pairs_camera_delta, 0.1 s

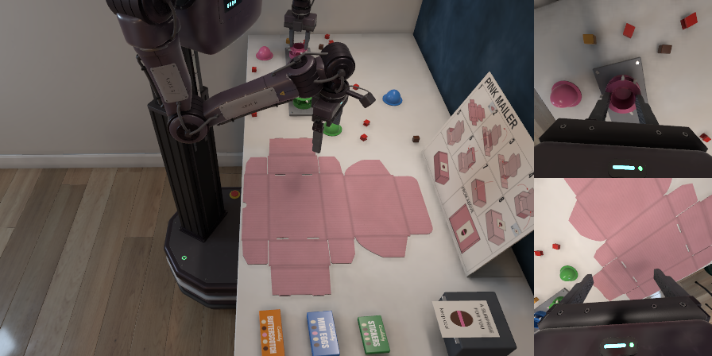R 153 -114 1047, 0 66 75, -49 65 -57, 110. L 122 -508 1559, 1 66 75, 95 23 -21, 46. Base. Camera 1698, -1 -66 -75

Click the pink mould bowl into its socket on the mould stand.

R: position x=+0 y=+1 z=+0 | L: position x=+1 y=-2 z=-2 rotation rx=+0.3 ry=+0.2 rz=-0.1 grip=+15 | base forward=+0 left=+0 turn_left=+0.0
